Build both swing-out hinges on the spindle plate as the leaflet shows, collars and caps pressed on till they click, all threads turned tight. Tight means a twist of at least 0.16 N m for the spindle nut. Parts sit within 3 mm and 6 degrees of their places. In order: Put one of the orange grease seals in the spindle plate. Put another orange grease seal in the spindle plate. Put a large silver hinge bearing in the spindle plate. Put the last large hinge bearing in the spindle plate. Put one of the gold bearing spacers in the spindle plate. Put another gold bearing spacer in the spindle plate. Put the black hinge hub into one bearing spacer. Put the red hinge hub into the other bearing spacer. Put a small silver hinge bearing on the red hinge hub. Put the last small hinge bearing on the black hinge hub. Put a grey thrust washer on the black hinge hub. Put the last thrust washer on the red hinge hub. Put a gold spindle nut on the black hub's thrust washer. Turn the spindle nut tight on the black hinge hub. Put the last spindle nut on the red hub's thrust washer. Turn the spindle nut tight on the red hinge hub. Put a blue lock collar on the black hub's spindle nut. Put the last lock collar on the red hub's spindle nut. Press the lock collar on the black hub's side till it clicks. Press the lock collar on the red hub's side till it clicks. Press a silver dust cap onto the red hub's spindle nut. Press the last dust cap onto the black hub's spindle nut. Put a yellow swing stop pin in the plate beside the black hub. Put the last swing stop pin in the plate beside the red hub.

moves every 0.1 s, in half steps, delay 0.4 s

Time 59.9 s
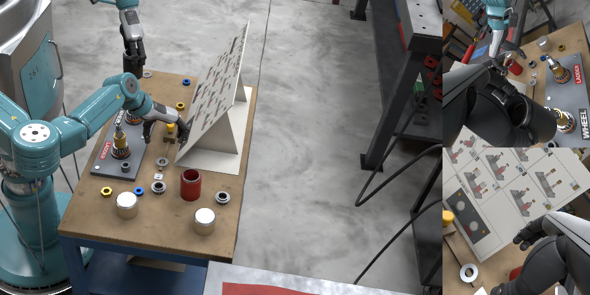C545 R480748500500600500598500521072t515503624i521590625m504590626e414692433 L450723557500600500454500589049t515486624i521422625m504422626e443701646

R528532470
R510532490 L498496500
R502516500500500498500
hold
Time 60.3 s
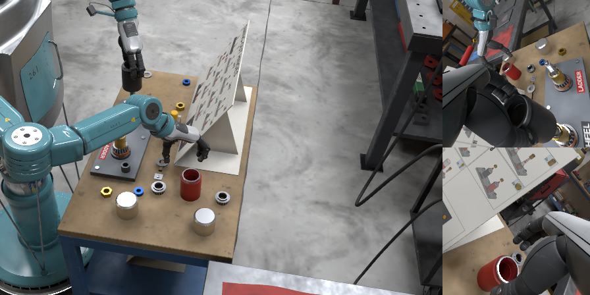C545 R495749484500600500597500525072t515503624i521590625m504590626e414693433 L450728553500600500454500589049t515486624i521422625m504422626e444703644

hold
hold
hold
R498516506 L498504498504500498500
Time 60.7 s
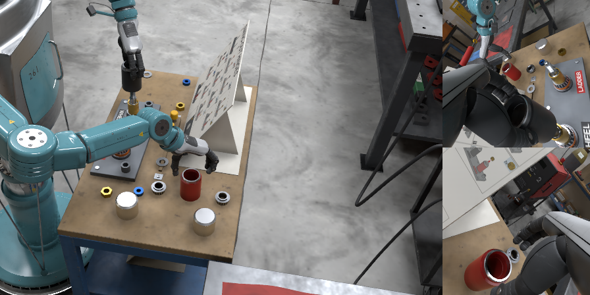C545 R497754482500600500596500526072t515503624i521590625m504590626e415695434 L450728553500600500454500589049t515486624i521422625m504422626e444703644

R496534510 L498516498506500496500
R496544508e504514506 L498528498
R498542502 L500534500
R500532500 L500542500
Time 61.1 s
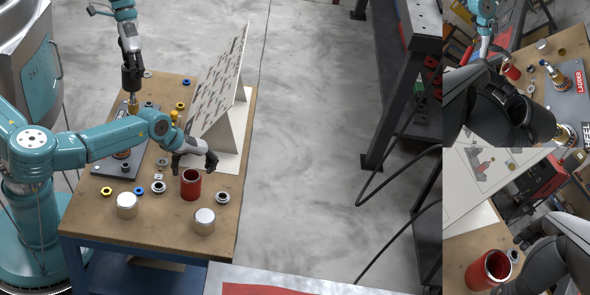C545 R497755483500600500597500526072t515503624i521590625m504590626e415696434 L450728553500600501454500589049t515486624i521422625m504422626e444703643

R500524500 L500546500
R500514500 L498548500
L498548500
L498548500
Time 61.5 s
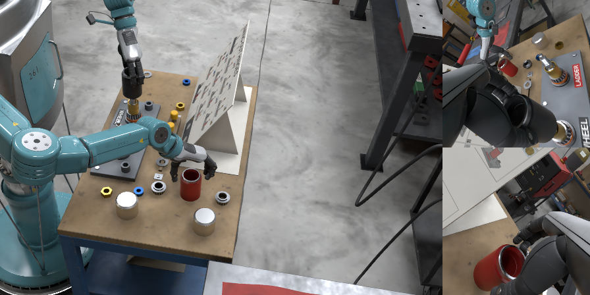C545 R496763484500600500597500526072t515503624i521590625m504590626e416699435 L450736553502600502454499589049t515486624i521422625m504422626e443708643

L500548500
L500544500
L500540500
L498528500
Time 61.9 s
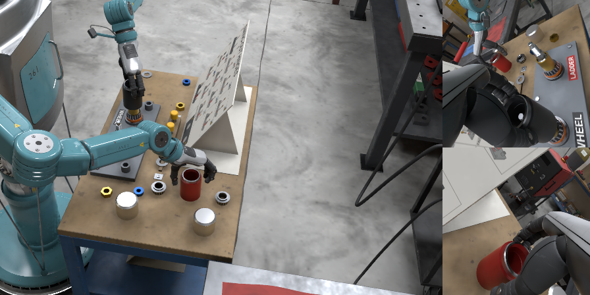C545 R497765484500600500597500526072t515503624i521590625m504590626e416700435 L450748553501600502454499589049t515486624i521422625m504422626e440714645

L498516500
L498504500
L500498500
hold
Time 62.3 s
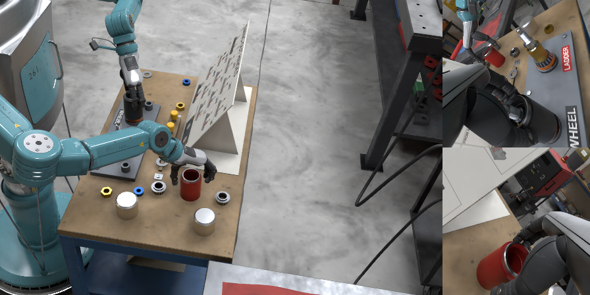C545 R497765484500600500597500526072t515503624i521590625m504590626e416700435 L450757553501600502454499589049t515486624i521422625m504422626e437718646

hold
Rt500505500i500495500m500495500 L500500500t502480497i499513498m501507498
Lt500501500i500501500m500501500
Rt500505500i500495500m500495500 Li500499500m500499500
Rt500504500i500495500m500495500 Lt500501500i500498500m500498500
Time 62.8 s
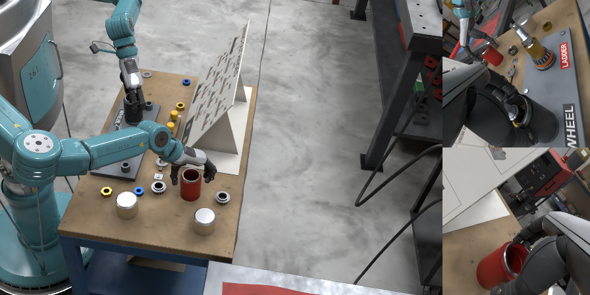C545 R497765483500600500597500526072t515503624i521590625m504590626e416700435 L450758553502600502454499589049t515486624i521422625m504422626e437719646

Rt500504500i500495500m500495500 Lt500501500i500498500m500498500
Rt500504500i500495500m500495500 Lt500502500i500497500m500497500
Rt500504500i500495500m500494500 Lt500507500i500492500m500492500
Rt500504500i501500500m500499500 Lt500508500i500491500m500491500
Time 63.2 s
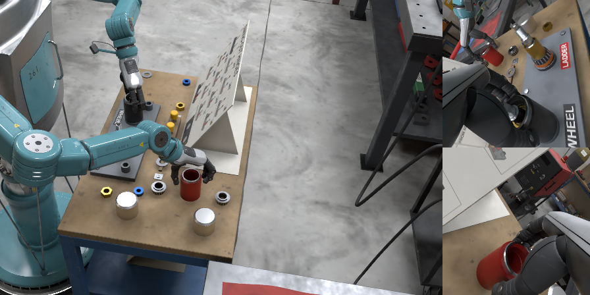C545 R497765483500600500597500526061t515508624i521584625m504584626e416700435 L450758553502600502454499589054t515489625i521420625m504421626e437719646

Rt500504500i500501500 Lt500505500i500494500
Rt501512499i500492499m501495498
Rt502525495i499481497m501489497
Rt503535491i499474495m501485496 Lt500499500
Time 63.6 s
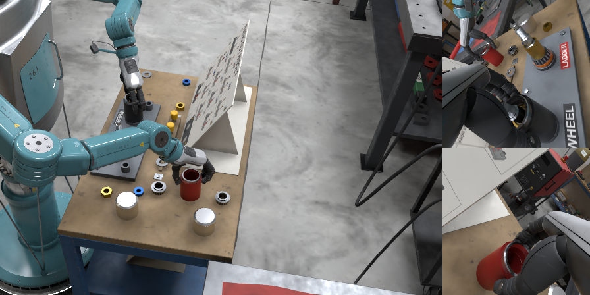C545 R497765484500600500597500526054t515512624i521581626m504580626e416700435 L450758553502600502454499589067t515495625i521413626m504414626e437719646

R498486500 L498486500
R498466500t503536490i499474494m500484496 L498464500e512476498
R500434502 L500438500
R498406506500496498500 L500418500
R486392512500494500500 L498418500
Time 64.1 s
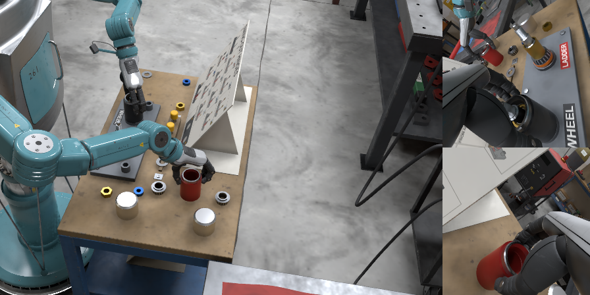C545 R496765483500600500597500526050t515515624i521579625m504579625e416700435 L450758553502600502454499589070t515496625i521411626m504411626e437719646

R470394520500492500500e486450484 L498434500
R449408531500490500500e484454484 L500460502
R433428543500490500500e480466482 L500482502
R421446551500490500500e480474484
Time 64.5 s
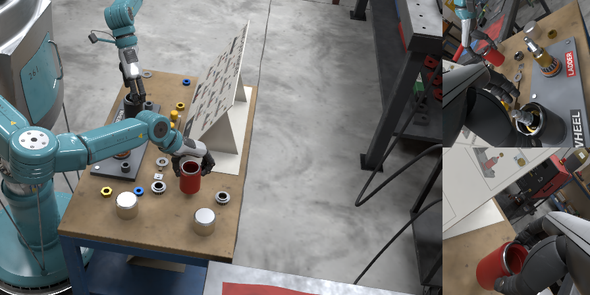C545 R496752484500600500596500528049t516514625i521579625m503578625e414693433 L450744553502600502454499589070t515496625i521411626m504411626e441711644

R415458553500488500500e482480486
R413464555500486502500e486480490
R413468557500486502500t502537489m501486497e490482492
R413466557502484500500e494476500
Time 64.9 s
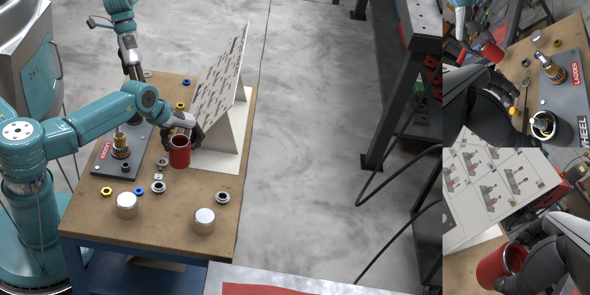C545 R484735491501600500594500534049t516514625i521579625m503578625e410685429 L450737553502600502454499589070t515496625i521411626m504411626e443708644

R413468557500484502500
R413468555500486502500
R415474555500486502500
R431490545500488500500
